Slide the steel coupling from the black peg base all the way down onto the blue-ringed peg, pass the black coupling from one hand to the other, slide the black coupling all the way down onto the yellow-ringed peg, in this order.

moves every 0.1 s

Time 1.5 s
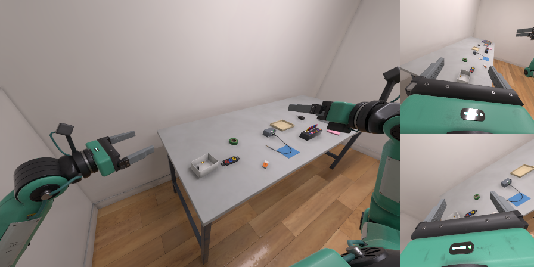C533 R587545352478530593596522516110e637612292 L457563337568507573573501432110e370625253

R499499498 L499499499
L501501500499499500500
L504505503497498501493
R500499499 L509511507494496502500
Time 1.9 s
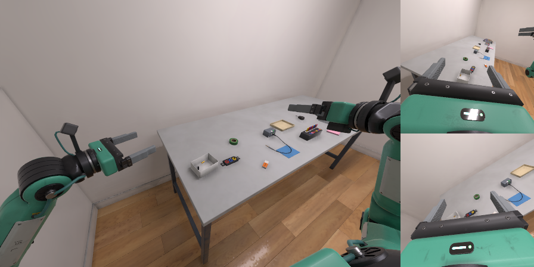C533 R586545352478530593596522516110e637612292 L458564338566510574575499433103e371625254

L512517512491494503491
L516522516489493504500
L519526519486491505493
L521529520485490506500
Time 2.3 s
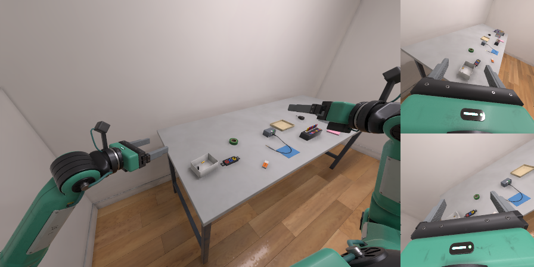C533 R587545352478530593596522516110e637612292 L465575346556528578582493443089e379625264

L522529519485490506493
L521529519485490506500
L520529518484490506494
L520529518484490506500
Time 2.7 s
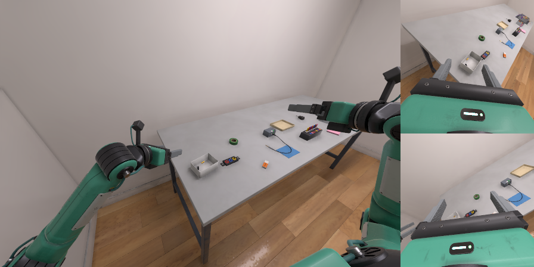C533 R586545352478530593596522516110e637612292 L475588355541550576590489458076e391624278

L520528518485490506493
L520528518485490505500
L520528518485490505493
L521528517485490506500e527484525
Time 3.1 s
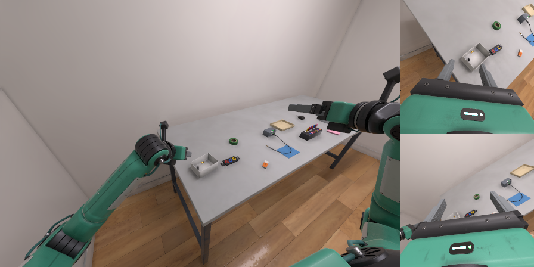C533 R586545352478530593596522516110e636612292 L484601363526569568596489474062e404620288

L521527517485490506493e520473527
L520527517485490505500e517467527
L520527516485491505495e518465525
L519525515486491505500e520465523
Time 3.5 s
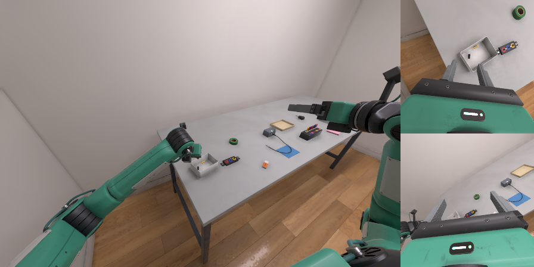C533 R586545352478530593596522516110e637612292 L493613371510584553599494490050e412608299

L517522514487492505496e524470520
L514518511489493504500e527481515
L512514509491494503500
L509510506494496502500
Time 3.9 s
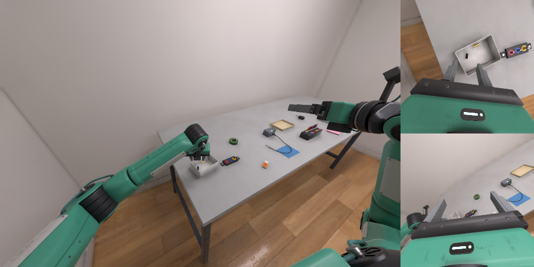C533 R586545352478530593596522516110e636612292 L499621376500592539600500501046e423599306

L506507503496497501500
L503503501
hold
L499499499500500500500
hold
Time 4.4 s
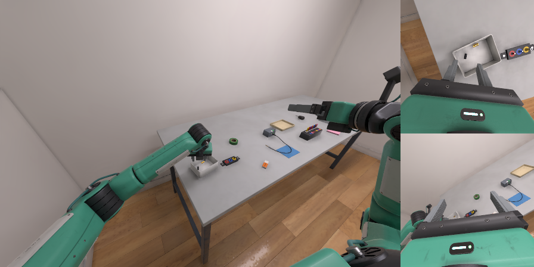C533 R586545352478530593596522516110e636612292 L500623377498593537600500503046e427598307

hold
hold
hold
L499498498
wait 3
R499498499
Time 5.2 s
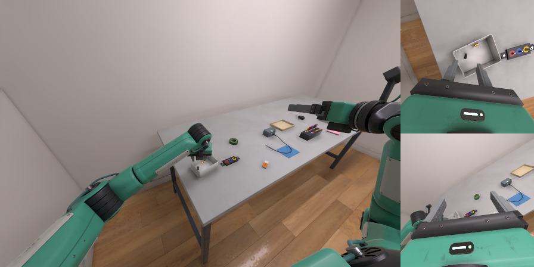C533 R586545352478530593596522516110e636612292 L500622377498593537600500503046e427598307

R500497501501501501500
R500494504502502503500
R500491508503503505500
R501488513504504507500
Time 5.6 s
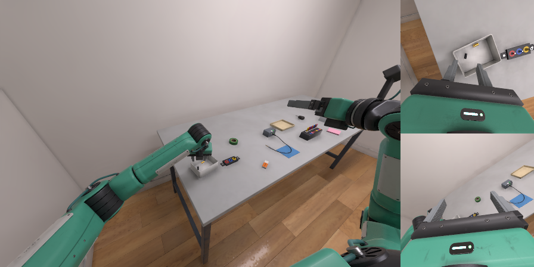C533 R587542355480526594595527513110e636611293 L500622377498593537600500503046e427598307

R502486516506505509500e500499501
R502483519508506511500e500498501
R502480522509507512500e501497502
R502478524511507513500e500497503
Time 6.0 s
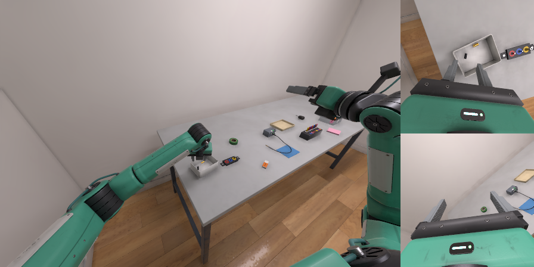C533 R588535365485512598591541509110e637609293 L500622377498593537600500503046e427598307

R502477525512507514500e500497503
R501476526514506514500e500497503
R499474525516505513500e500497504
R496474525517503512500e500496505
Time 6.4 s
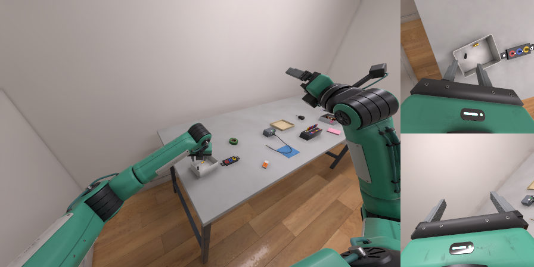C533 R588525377494489599582557512110e637607295 L500622377498593537600500503046e427598307

R492475524519501511500e500496504
R487478521520498509500e500496503
R480481519520495506500e500496504
R472486517519492502500e500494505
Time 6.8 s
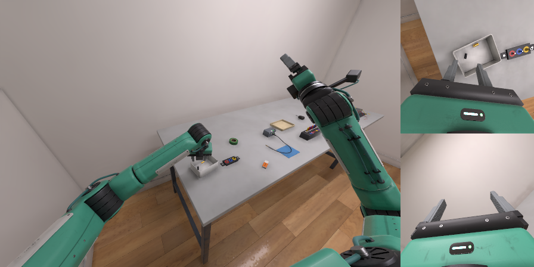C533 R582516387493461592574560531110e638604297 L500622377498593537600500503046e427598307

R464494514518488499500e500494504
R456503511515484495500e501494503
R449515510512481491500e501494503
R443529508508479488500e502493503
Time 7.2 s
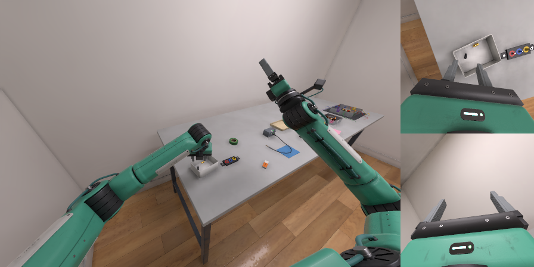C533 R563519392469445577567545559110e639601299 L500622377498593537600500503046e427598307

R440545507503477484500e503491502
R439559504498475480500e502493502
R440570499493474477500
R444575493488475475500e498494507
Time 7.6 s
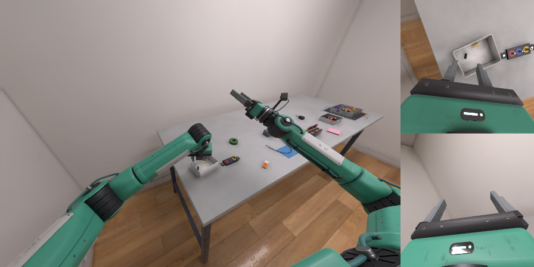C533 R538545394430463561552531580110e639598300 L500622377498593537600500503046e427598307

R451573488485476474500e497492510
R460571486483479473500e495493512
R470568485481483473500e493495514
R482567488480488472500e492496514
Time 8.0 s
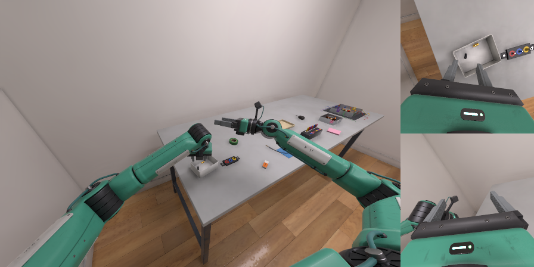C533 R522575389409508541541534584110e637595304 L500622377498593537600500503046e427598307

R494566492480494471500e492495514
R504564495480499471500e492494514
R514560499481503471500e492495513
R522553502482507471500e492495513
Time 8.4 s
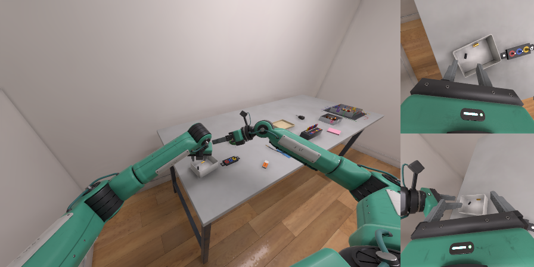C533 R525603389422555531556538574110e635592309 L500622377498593537600500503046e427598307

R528546504485511472500
R532539505487513474500
R535531505490514476500
R535524505492515478500
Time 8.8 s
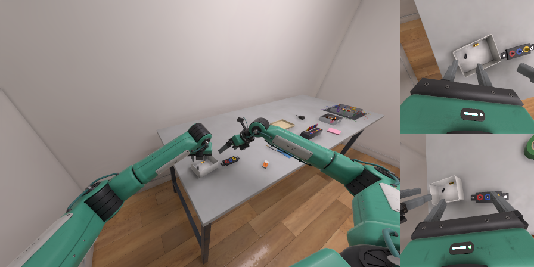C533 R539619391454583531580524554110e633589313 L500622377498593537600500503046e427598307

R533517505494514481500
R530512505495513484500
R526508504497512486500e495495507
R521505502498511488500e496495506
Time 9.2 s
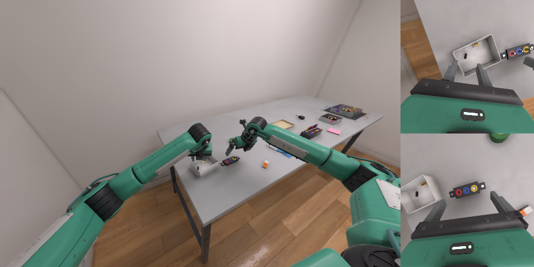C533 R551625394480593531593508536110e631588315 L500622377498593537600500503046e427598306

R517502501499509490500
R512501500500506493500
R507499500500503496500
hold
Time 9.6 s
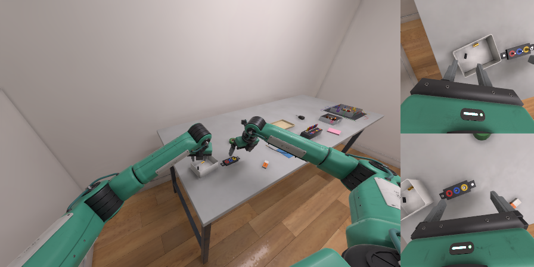C533 R556625394491595531596500529110e631587316 L500622377498593537600500503046e427598307

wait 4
R499498498
hold
R499498498
hold
hold
R498502502500501500479
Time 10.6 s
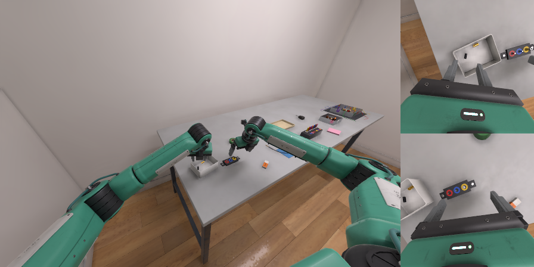C533 R556625394491595531596500529110e631587317 L500622377498593537600500503046e427598307

R496506504501501501460
R494509506501500501460
R494510506500500500460
R494510507500500500474
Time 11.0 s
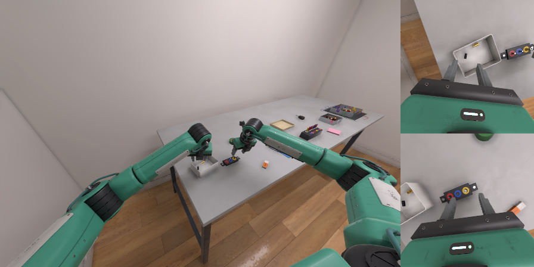C533 R554629397490594531596501528045e628589318 L500622377498593537600500503046e427598307

R494509506501500501477
R495509505
R495511504501500500497
R497513503
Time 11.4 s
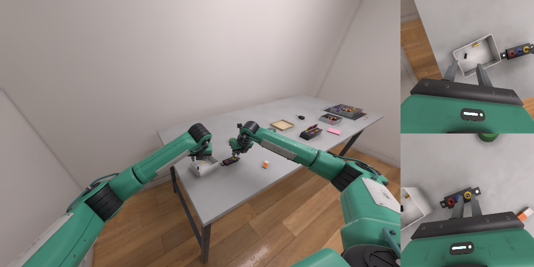C533 R552634400489594532596501528019e626591319 L500622377498593537600500503046e427598307

R499513501
R499511499
R499508498
hold
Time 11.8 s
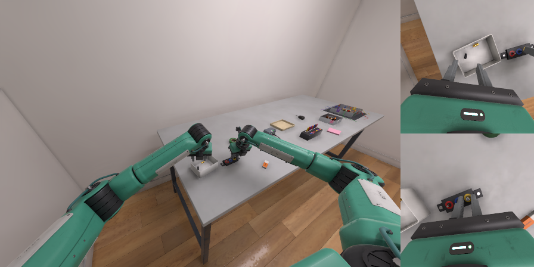C533 R552639400489594532596501528018e626593319 L500622377498593537600500503046e427598306

R500500499
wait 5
R500499499
R500499499500500500482
hold
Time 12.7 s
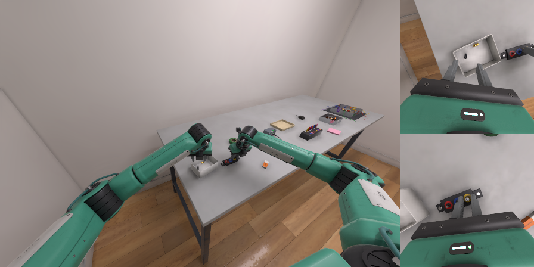C533 R552640400489594532596501528011e626593319 L500622377498593537600500503046e427598307

R500498499
hold
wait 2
R500498499
R500494499
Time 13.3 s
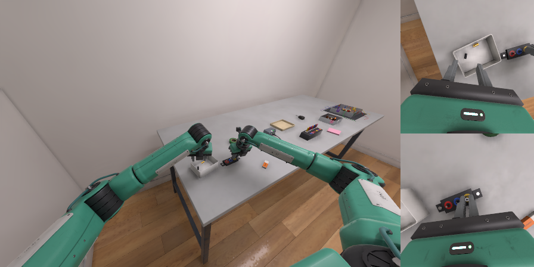C533 R552639400489594532596501528009e626593319 L500622377498593537600500503046e427598306

R500489499
R499486499
R499485498
R496486497
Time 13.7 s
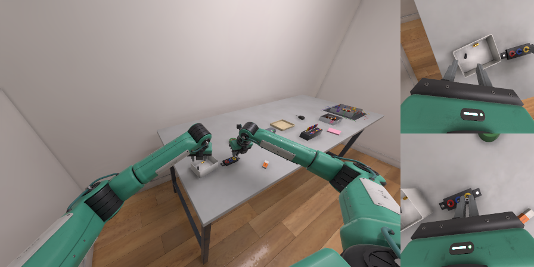C533 R552634400489594532596501528009e626592319 L500622377498593537600500503046e427598306

R492490495
R488494493
R485498492
R488501493
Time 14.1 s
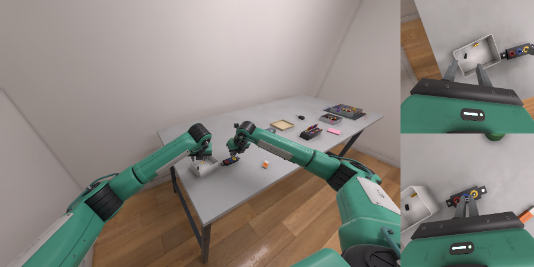C533 R547633398489594532596501528009e624592321 L500622377498593537600500503046e427598306

R493503495
R497504497
R499505498
R500503499
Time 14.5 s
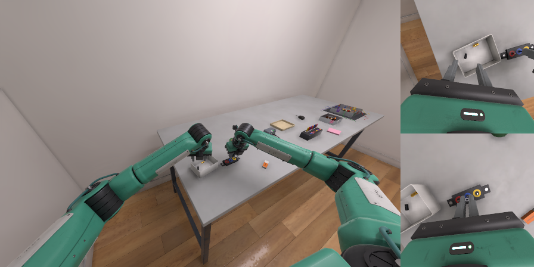C533 R546635397489594532596501528009e624593321 L500622377498593537600500503046e427598306

hold
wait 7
R499499499
R499500499
hold
